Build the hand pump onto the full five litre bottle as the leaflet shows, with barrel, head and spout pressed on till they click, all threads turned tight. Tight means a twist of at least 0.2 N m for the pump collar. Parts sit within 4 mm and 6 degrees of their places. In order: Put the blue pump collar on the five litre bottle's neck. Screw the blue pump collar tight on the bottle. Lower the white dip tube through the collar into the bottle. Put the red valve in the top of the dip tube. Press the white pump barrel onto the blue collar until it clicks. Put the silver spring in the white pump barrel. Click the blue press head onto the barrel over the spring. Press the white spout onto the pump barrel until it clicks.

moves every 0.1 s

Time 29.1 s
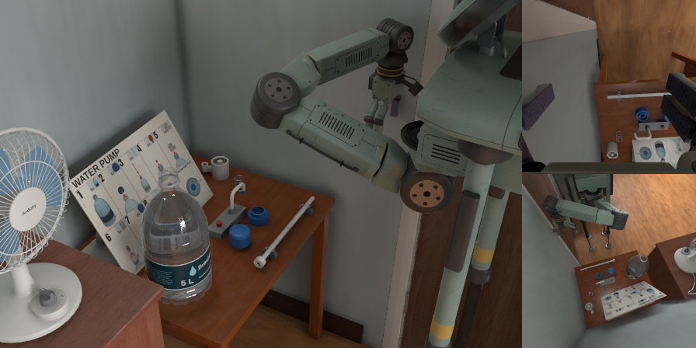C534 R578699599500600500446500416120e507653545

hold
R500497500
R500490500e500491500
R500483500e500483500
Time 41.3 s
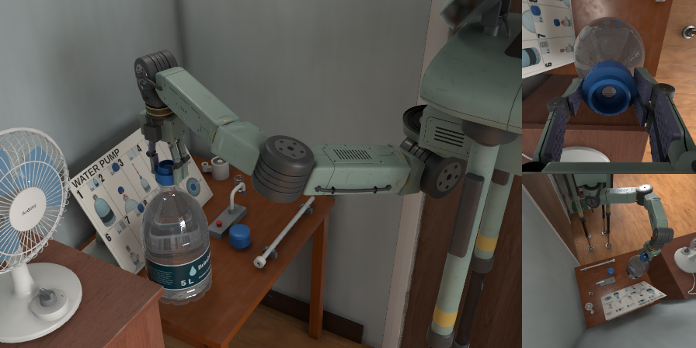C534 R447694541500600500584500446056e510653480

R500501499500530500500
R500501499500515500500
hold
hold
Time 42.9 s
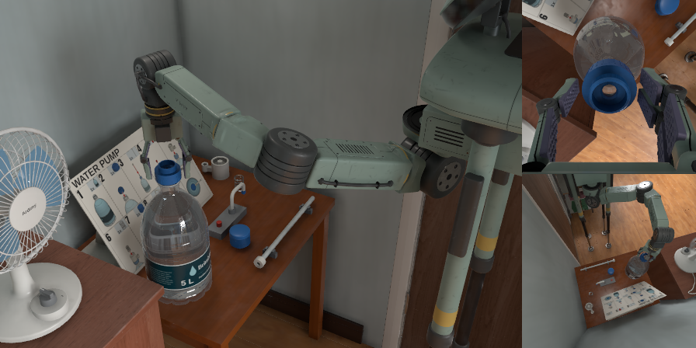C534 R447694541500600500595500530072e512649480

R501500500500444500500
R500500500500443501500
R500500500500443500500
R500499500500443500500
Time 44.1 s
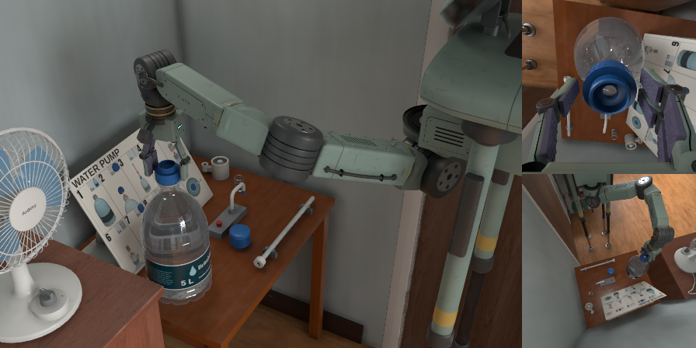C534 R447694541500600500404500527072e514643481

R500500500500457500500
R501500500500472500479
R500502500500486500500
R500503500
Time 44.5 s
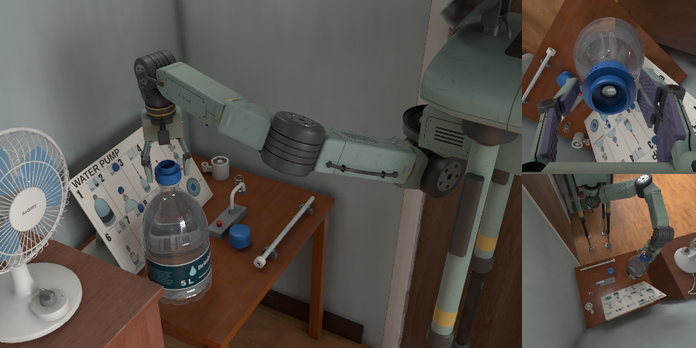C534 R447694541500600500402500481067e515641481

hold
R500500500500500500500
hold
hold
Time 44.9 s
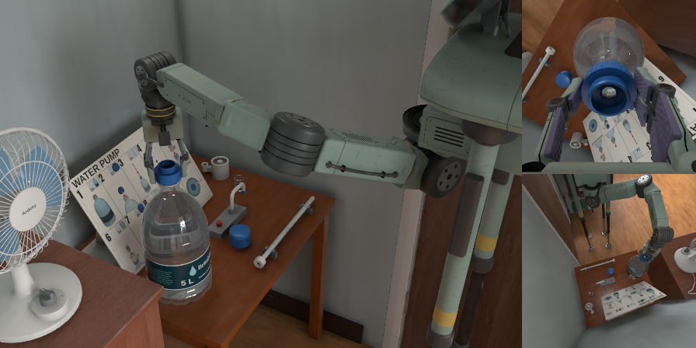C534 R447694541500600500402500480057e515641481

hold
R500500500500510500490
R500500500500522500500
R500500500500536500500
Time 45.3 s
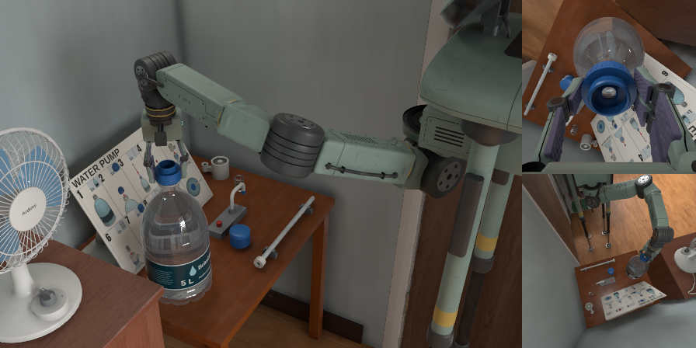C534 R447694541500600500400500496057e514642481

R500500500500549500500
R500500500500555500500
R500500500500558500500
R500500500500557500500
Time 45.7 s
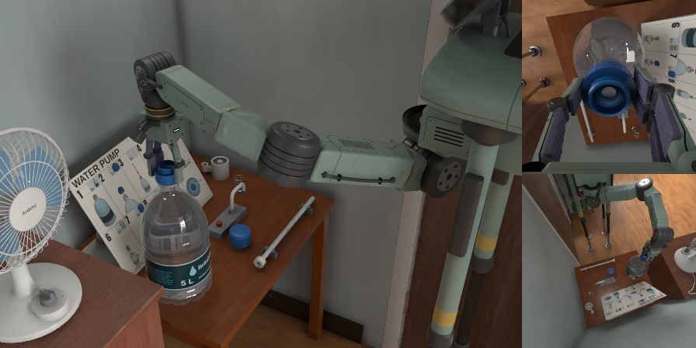C534 R447694541500600500427500568057e513646480

R501500500500556500500
R501500500500557500500
R501500500500558500500
R501500500500557500500
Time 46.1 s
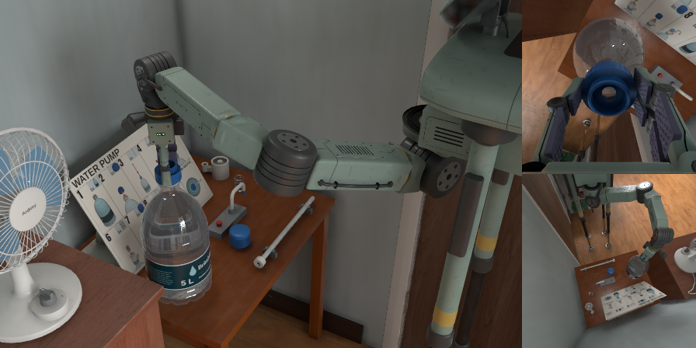C534 R447695541500600500502500600057e511650480

R501500500500558500500
R501500499500557500500
R501500499500558500500
R501500499500557500500e500502499
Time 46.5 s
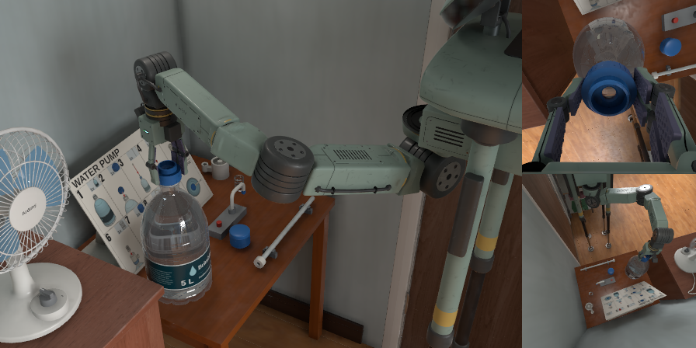C534 R447695541500600500577500564057e510654480

R501500499500558500500e501497500
R501500499500556500500
R501500499500557500500
R500500499500558500500
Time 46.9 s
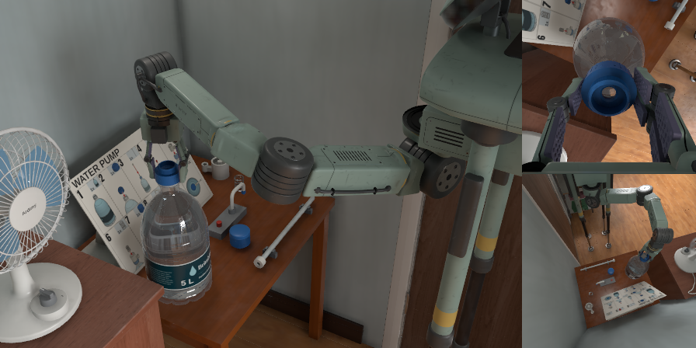C534 R447695541500600500599500483057e510654480

R500500499500554500500e502494499
R500500499500542500500
R500500499500528500500
R500500499500515500500
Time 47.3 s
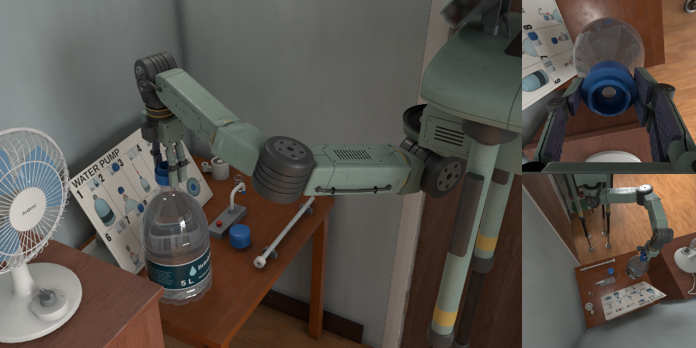C534 R447695541500600500569500428057e510654480

hold
hold
R500499499500499500515
R500498499
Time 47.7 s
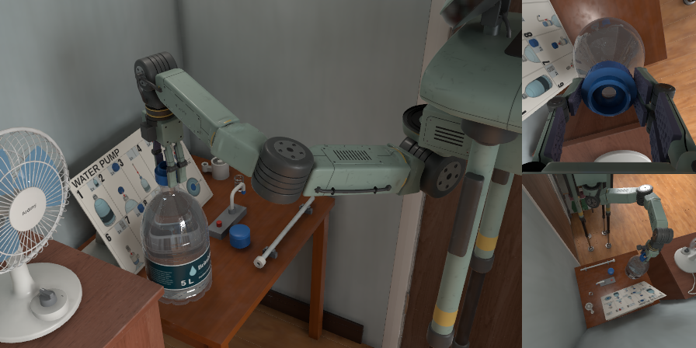C534 R447695541500600500566500425059e510654480

R500498499
R500499500500499500500
R500500500500491500500
R500500500500479500500
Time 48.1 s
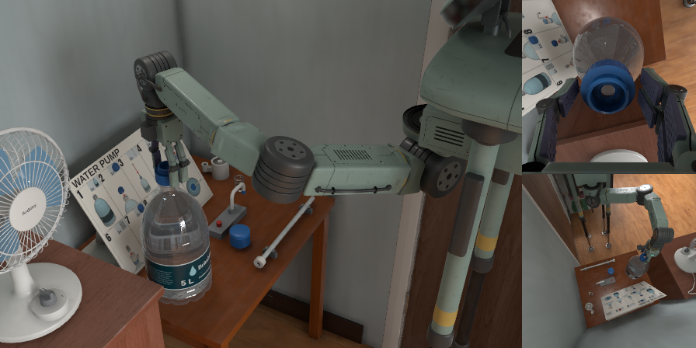C534 R447694541500600500570500429072e510653480

R500500500500464500500
R500500501500451500500
R499500500500445500500
R499500500500443500500
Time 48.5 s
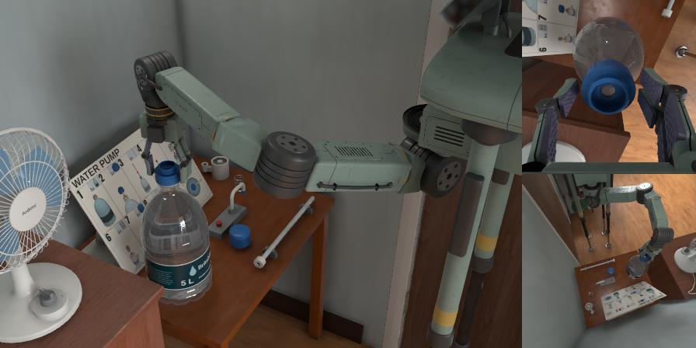C534 R447694541500600500599500487072e511651480

R500499500500442500500
R500499500500443500500
R500500500500443500500
R500500500500444500500
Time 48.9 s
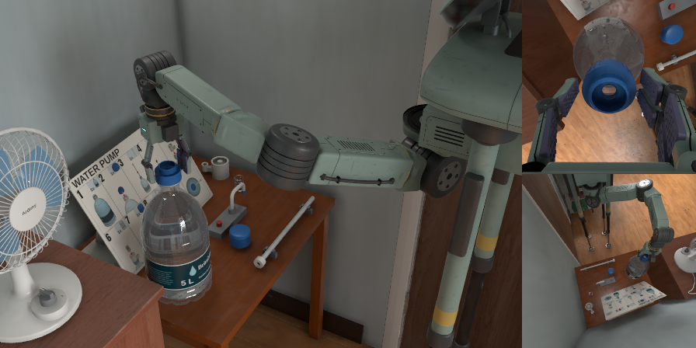C534 R447694541500600500575500567072e513646480

R500500500500443500500
R500500499500443500500
R500500500500442500500e501498501
R500500500500443500500
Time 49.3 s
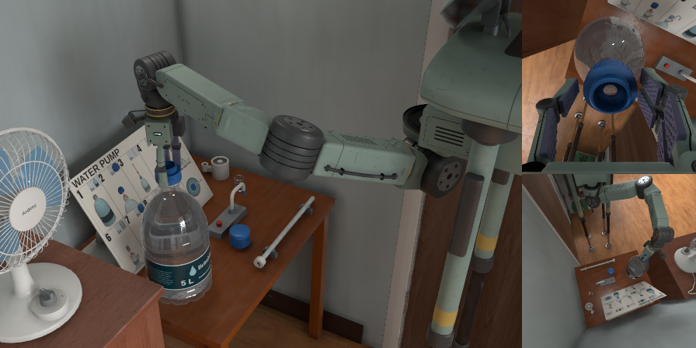C534 R447694541500600500498500600072e514643481

R500500500500443500500e499502500
R500499500500444500500e499503499
R500500500500443500500
R500500500500442500500e500501499
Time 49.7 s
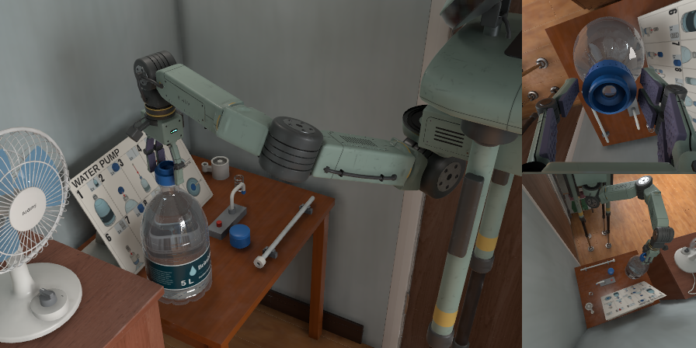C534 R447694541500600500423500564072e514643481

R501500500500443500500
R500501500500446500500e501497501
R500500500500458500500
R500500500500472500479
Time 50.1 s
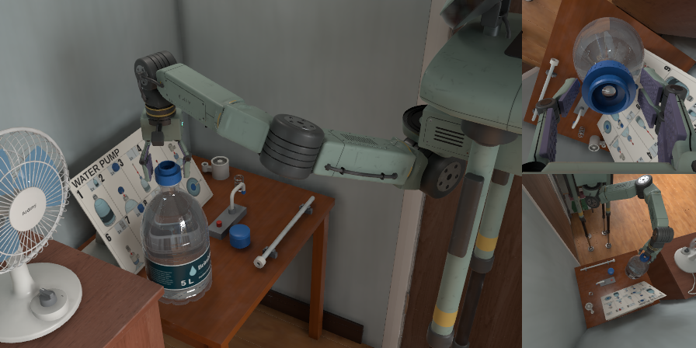C534 R447694541500600500400500494072e514642481

R500501499500485500500
R500502500
hold
R500501500500500500500
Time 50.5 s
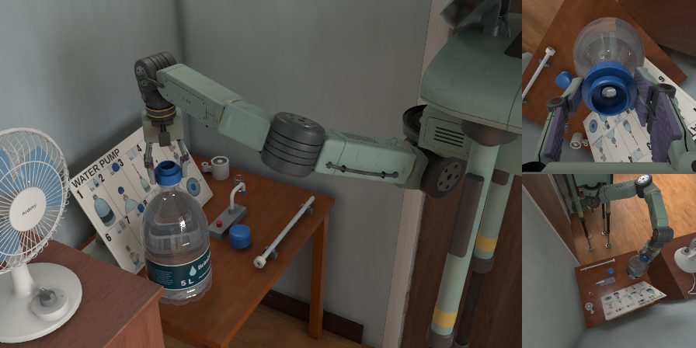C534 R447695541500600500402500481058e515641481

hold
hold
hold
R500501500500510500490
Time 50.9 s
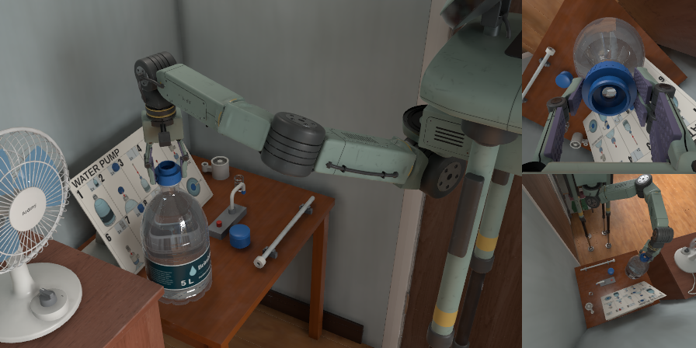C534 R447695541500600500402500480057e515641481

R500501500500522500500
R500501501500538500500
R500501501500550500500
R500501501500556500500
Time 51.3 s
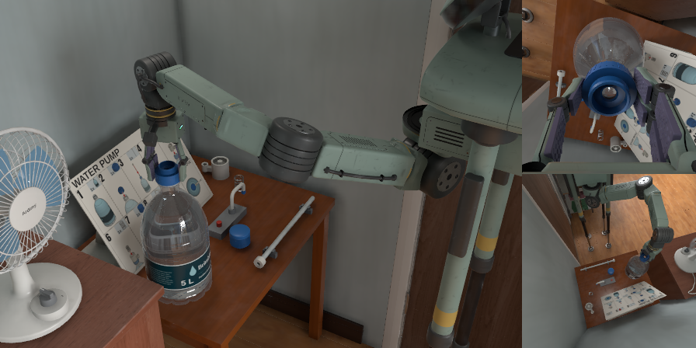C534 R447695541500600500405500532057e514644481

R500501501500557500500
R500501501500558500500
R501501500500558500500
R501501500500559500500
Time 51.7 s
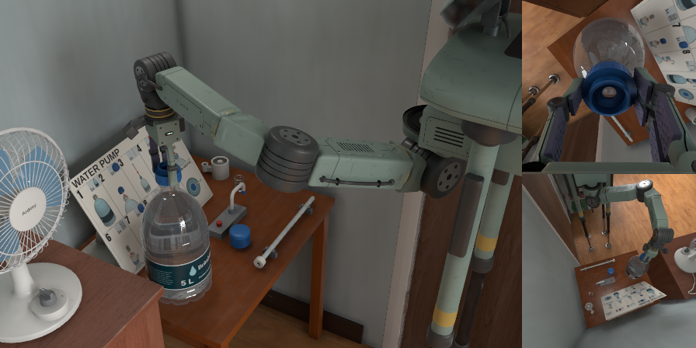C534 R447695541500600500462500592057e512648480

R501501500500558500500
R501501500500559499500
R501501500500558499500
R502501500500558500500
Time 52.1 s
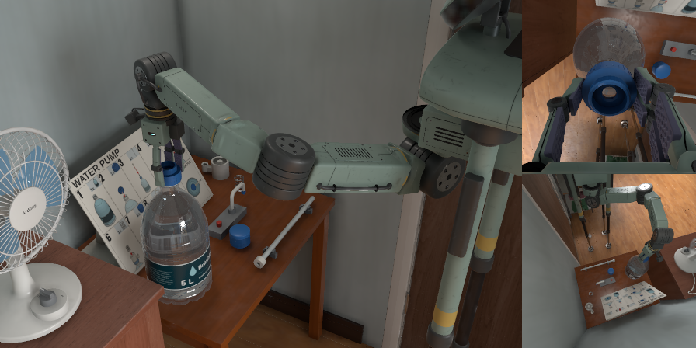C534 R447695541500600500546500589057e511652480

R502501499500558500500
R501501499499557500500
R501501499499559500500e501497500
R501501499499559500500
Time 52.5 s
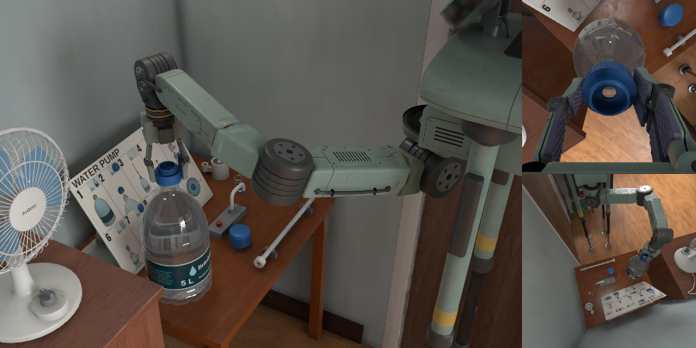C534 R447695542500600501597500522057e510654480

R501501498499557500500
R501501498500557500500
R500501498500555500500e502495499
R500501498499543500500
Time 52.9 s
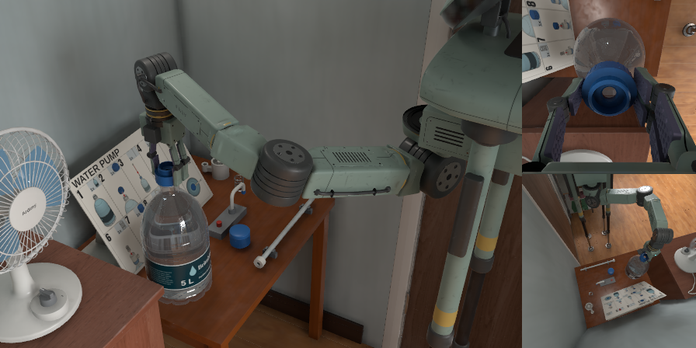C534 R447695541500600501582500443057e510654480

R500501498500529501500
R500501498500516500500
hold
hold
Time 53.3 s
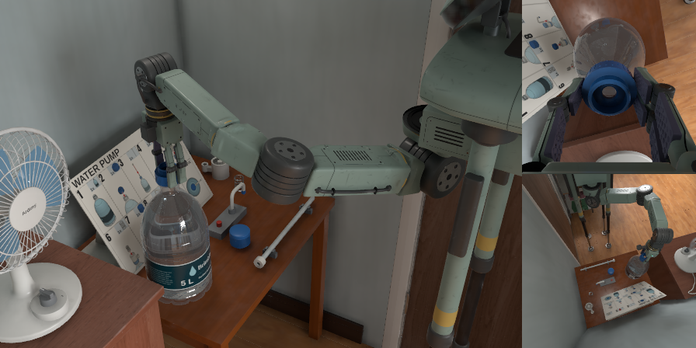C534 R447695541500600500564500423057e510654480

R500499499500502500515
hold
R500498499
hold
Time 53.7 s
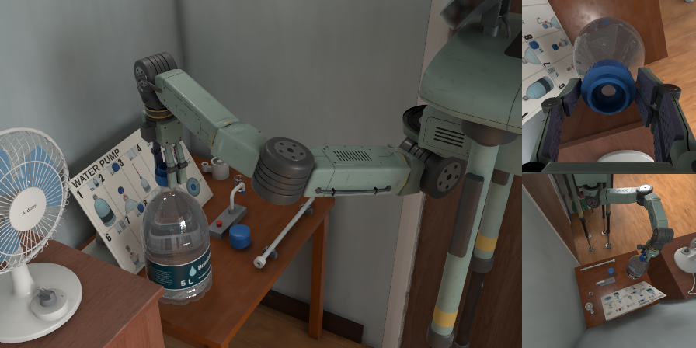C534 R447695541500600500563500423069e510654480

hold
hold
R500493500
R500484500
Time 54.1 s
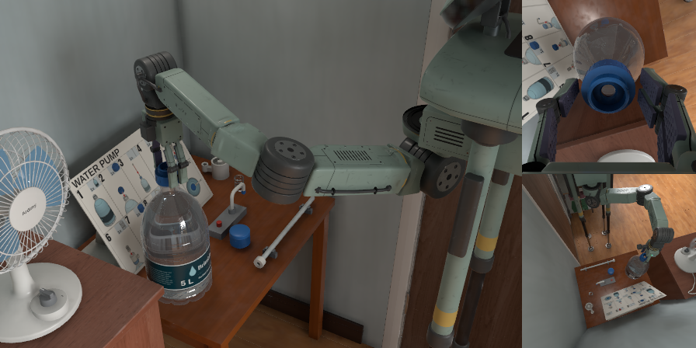C534 R447694541500600500563500422072e510653480

R503470501499497501500
R508460502499492501480
R520462504498480501500
R533474506497467502500
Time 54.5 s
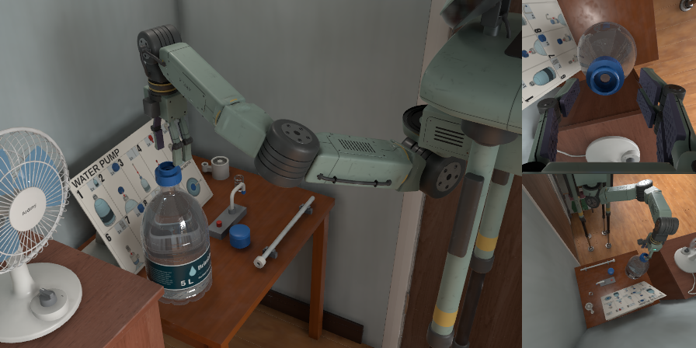C534 R452679542499600499574500433067e513645482

R544488508496456502500e520473488
R550499508496449502500
R550508508495448501500
R548514508495449499500e509490495
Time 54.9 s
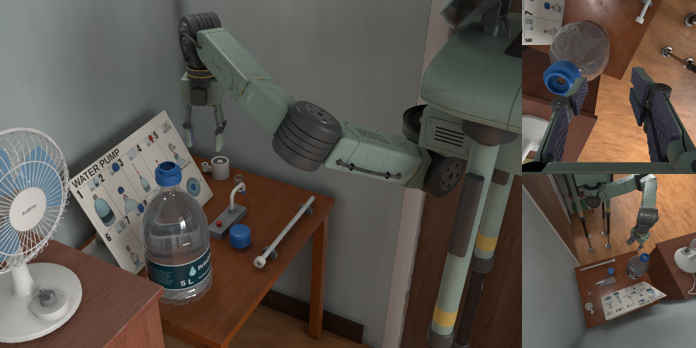C534 R471677546499600491600501496052e521634477

R544520508496448498500e502500496
R538524506496449497500e497509496
R533529505496449496500e499505497
R528534505497447495500e497511494
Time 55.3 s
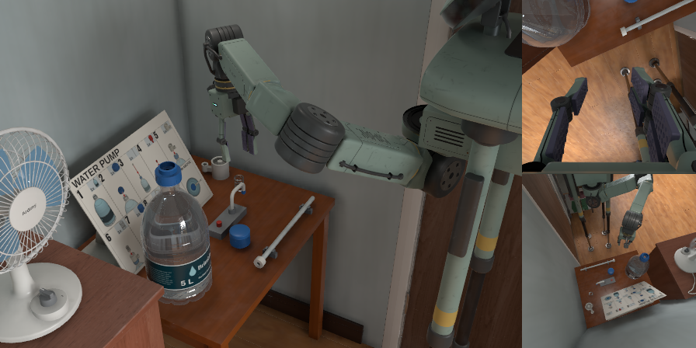C534 R488687549510599488574500567052e522635476

R523540505497445495500e493525488
R516546504498444494500e494531484
R510551503499444494500e497537478
R506555502500444494500e502537474
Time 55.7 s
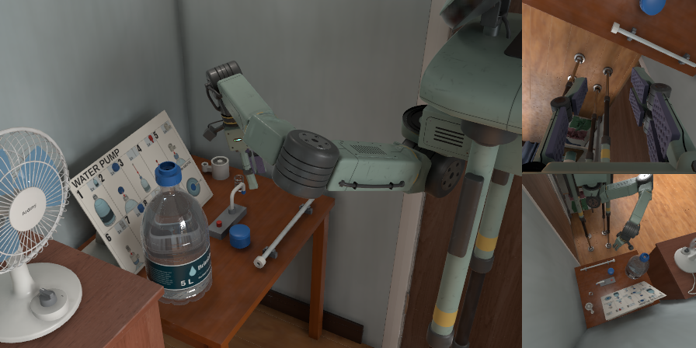C534 R496707551524597500500500600052e520647469

R502559501501446495500e508528475
R500564501502449496500e511524476
R500564501503456497500e511524478
R499564501503464498500e507525484
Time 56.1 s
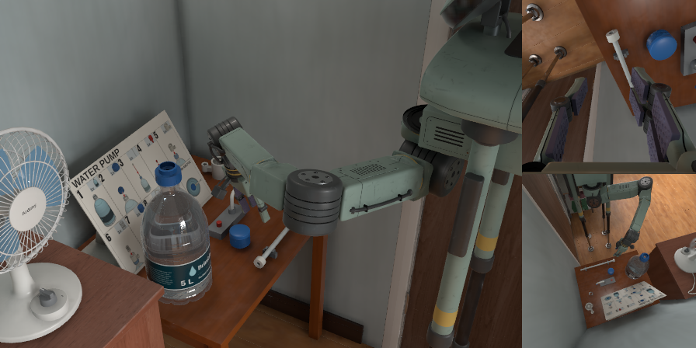C534 R497734552523595521432500574052e523659460

R499562500502472499500e503527490
R499558500502481499500e500526495
R499548500501489500500e497522500
R499532500500495501500
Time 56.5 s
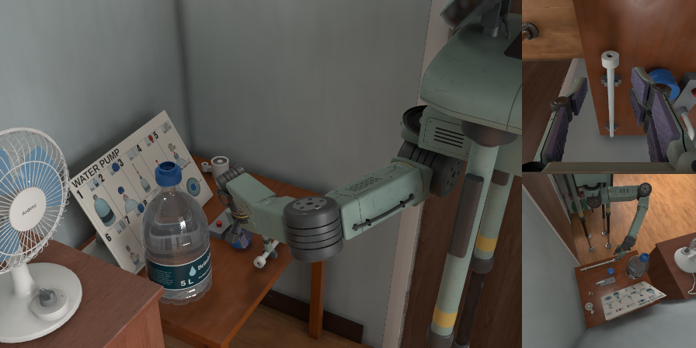C534 R496758552518594530413501550052e523670457

R500517499500498501500
R500507499
hold
hold
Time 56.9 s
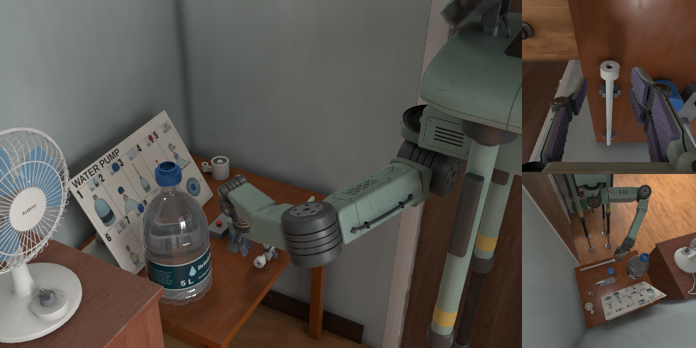C534 R496763552517594530412500548052e523672458

R500500500
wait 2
R499505500
R499511500
R499519500
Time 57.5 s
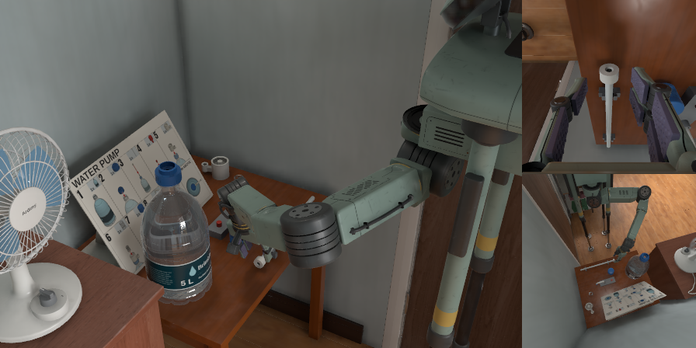C534 R496765552516594530412500548052e522673458

R500523500500500500466
R500521500
R500514500
hold
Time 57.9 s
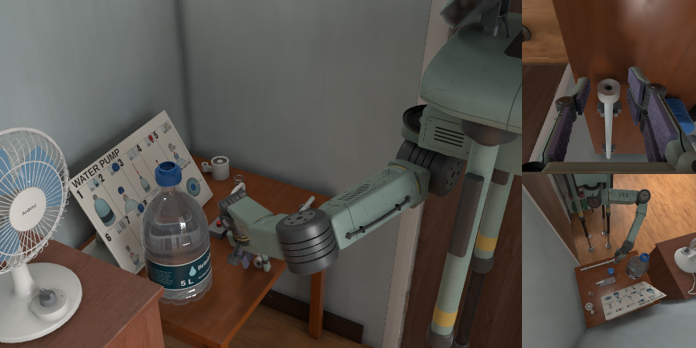C534 R496774552517594530412500548041e521678459

R500502499
hold
hold
hold
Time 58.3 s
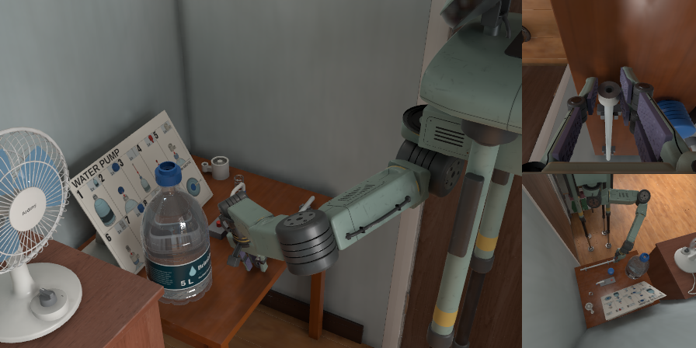C534 R496774552516594530412500548026e521678459

R500492500
R500482500500501500490
R500467500
R499452500499502500500e506475495
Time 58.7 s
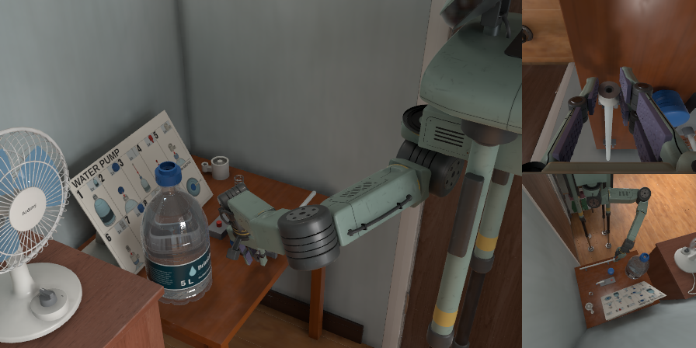C534 R496766552516594530413500549025e522673458

R498442499498505501500
R498436499497510502500
R497434499495515503500
R496435499494519504500
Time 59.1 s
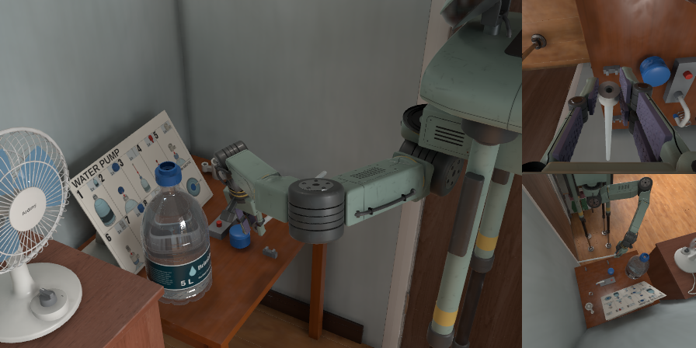C534 R495739551516596523420499560025e524658459

R493434498493526507500e500468514
R491433497492533510500e496482514
R489435497491542514500e494489512
R487438497492548518500e495495508
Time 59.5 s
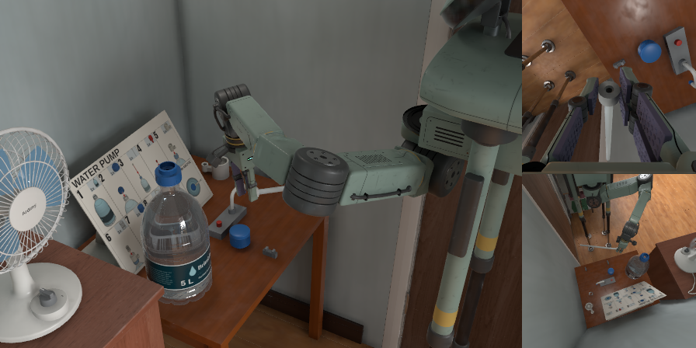C534 R492711550508600505457499590025e523648464

R485442497496552522500e502498499
R484445496500553523500e510502488
R481443496504551523500
R479439496508548522500e519511476
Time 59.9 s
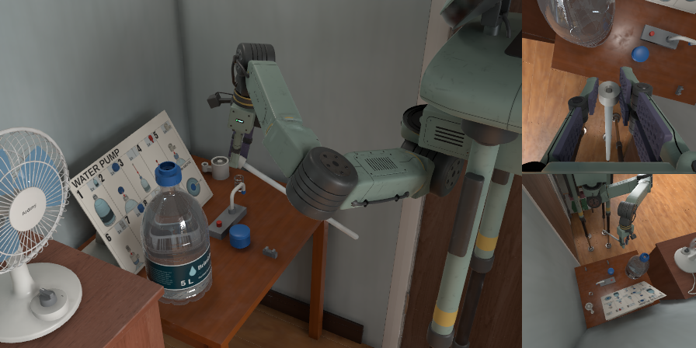C534 R485686548478597509533499594025e527649460

R477438496510540519500e514515480
R477437495512533515500e505518488
R475436495512526513500
R475438495512519511500
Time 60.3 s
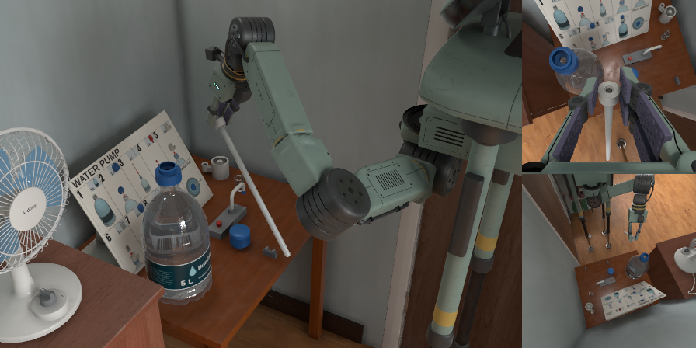C534 R475659546467586538575500566025e530654454

R475439495511513509500
R474438494511509508500
R473437493511505507500
R473438494511501507500
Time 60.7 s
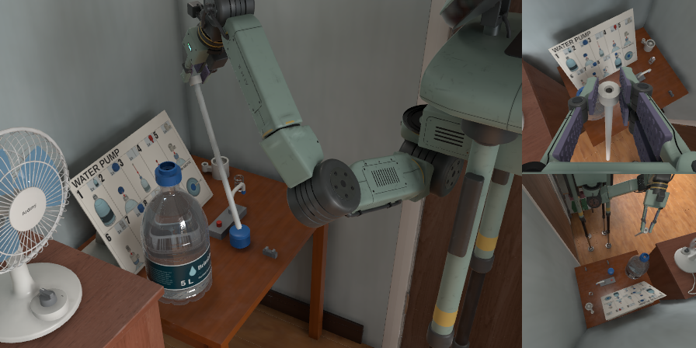C534 R465632543465575556584499554025e526650459

R472439494511499508500
R471440493513499509500
R473447494516500510500
R476456495519500511500
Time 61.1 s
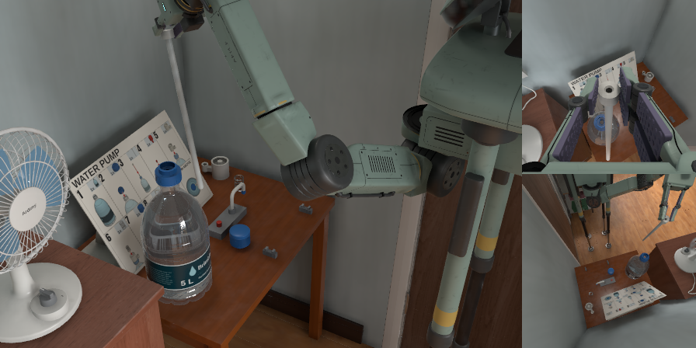C534 R454607540457559568584500554025e524643466

R482475496519499512500
R488492497518499511500
R494500498511499507500
hold
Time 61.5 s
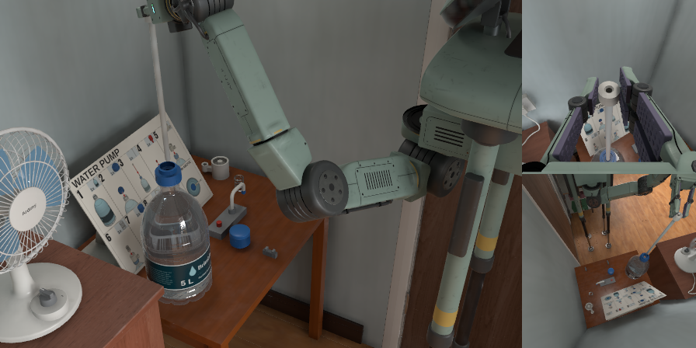C534 R449601539449535579584500554025e523654462

R500499500501500500500
R499500500
hold
hold
